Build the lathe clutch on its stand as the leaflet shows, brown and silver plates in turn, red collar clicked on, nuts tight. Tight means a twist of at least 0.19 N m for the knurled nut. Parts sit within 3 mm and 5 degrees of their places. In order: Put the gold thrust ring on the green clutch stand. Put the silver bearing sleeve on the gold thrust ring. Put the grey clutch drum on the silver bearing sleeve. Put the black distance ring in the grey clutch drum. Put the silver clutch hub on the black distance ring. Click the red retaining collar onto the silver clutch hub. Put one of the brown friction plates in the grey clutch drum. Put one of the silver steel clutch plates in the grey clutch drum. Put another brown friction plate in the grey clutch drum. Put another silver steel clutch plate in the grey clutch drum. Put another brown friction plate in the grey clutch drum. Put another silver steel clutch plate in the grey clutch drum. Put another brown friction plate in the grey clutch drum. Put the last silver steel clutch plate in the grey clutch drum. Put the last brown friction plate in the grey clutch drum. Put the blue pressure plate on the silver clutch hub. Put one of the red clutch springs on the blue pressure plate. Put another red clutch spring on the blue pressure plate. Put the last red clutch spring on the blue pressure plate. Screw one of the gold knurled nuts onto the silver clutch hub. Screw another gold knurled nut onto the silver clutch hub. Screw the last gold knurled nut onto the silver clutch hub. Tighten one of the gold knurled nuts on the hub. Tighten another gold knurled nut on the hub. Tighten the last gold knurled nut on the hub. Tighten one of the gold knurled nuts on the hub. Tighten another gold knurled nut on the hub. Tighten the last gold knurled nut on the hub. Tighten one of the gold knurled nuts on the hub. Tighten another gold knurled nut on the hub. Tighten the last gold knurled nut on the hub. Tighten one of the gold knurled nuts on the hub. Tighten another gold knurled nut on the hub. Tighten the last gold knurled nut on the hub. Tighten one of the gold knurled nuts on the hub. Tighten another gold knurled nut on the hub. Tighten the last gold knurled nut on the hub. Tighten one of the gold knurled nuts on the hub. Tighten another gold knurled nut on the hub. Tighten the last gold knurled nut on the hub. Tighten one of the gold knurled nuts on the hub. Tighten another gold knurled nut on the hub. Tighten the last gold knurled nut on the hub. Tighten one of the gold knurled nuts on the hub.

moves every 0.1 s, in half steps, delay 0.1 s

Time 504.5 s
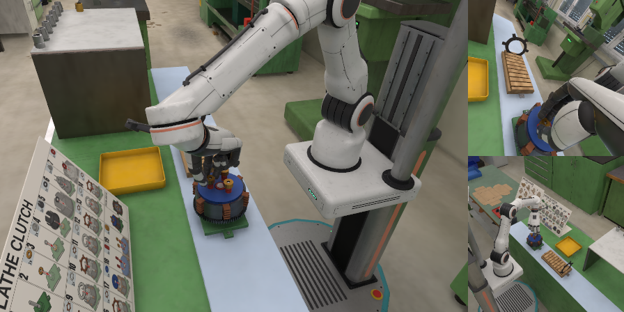C536 R486630405502600508553492584014t522553675i534584678m509591679r486558587l470557579e547531429

R499498498496614499500t499502499i499497499m500495498
R501498497496610499500t498499500i499499500m501500500r500500501l500500501
R501490496496556499500t498498500i499500499m500501500
R501478491494466500500t498498500i499500499m500502500
R509474489496408501500t499498500i499499499m500502500
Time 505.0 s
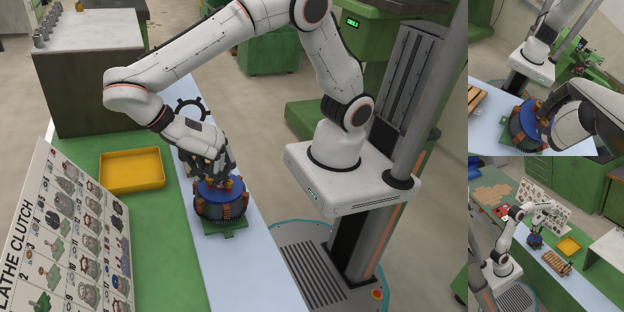C536 R486629406508600503599492510018t523551675i535588679m510592680r486558587l470557579e537534437

R519480489500388500500m500501500
R529490492502386499500t499496501i500502500m500499500r500499502l500499502
R537494491503384501500t499495501m500498499r500500503l501499503
R544496491503384501500t499495501i500502500m500498499r499500503l501499504
R544498491503386501500t499496501m500498499r499500503
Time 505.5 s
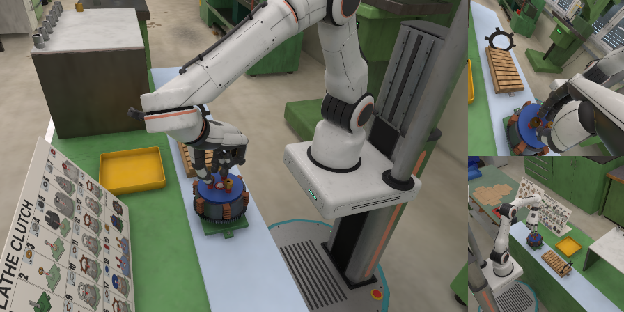C536 R492626403502600506546494588022t522547676i534589678m509592679r486558589l470556581e552528431

R540500494502384499500r500500503l500500502
R532504500500384500500r500500502
R518510502500388500500t500505500i500496500m500494500r500499502l500500501
R508516506500398500500
R504520505500408500500i500496500
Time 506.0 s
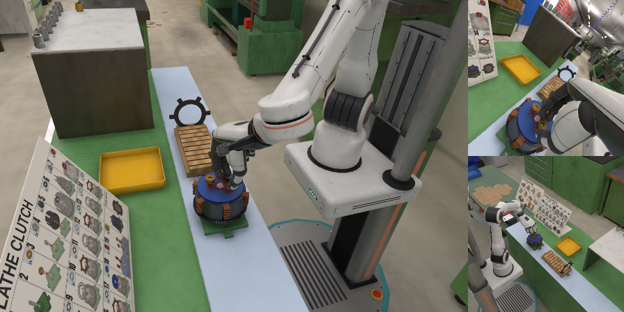C536 R500627402495600505443493582024t521544677i534589678m509589678r486558593l470556584e577518449

R503512503499446503500t500502499i499500500m500499499
R503506501t500506498i499499499m499496498r500500498l501500498
R501502502498498501500t500508498i499497499m499494498r500500496l501501496
Rt500508498m499493498r500500496
Rt500509498i500497500m500492498r500501496l500501497
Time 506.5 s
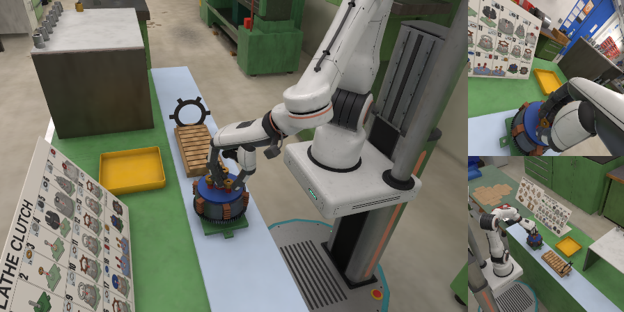C536 R500630402492600503414492550017t522548676i533585677m509587678r486557592l470556582e586517462

R498500501500508500500t500510497i500497499m500492497
R497502499500542500500t500511497r500501498l500500498
R496504495500580500500t500512497i500497499m500491497r500501498
R494502494500602500500t500513496m500491496r500501497l501500498
R492502496501610497500t501513496i499496499l501501498
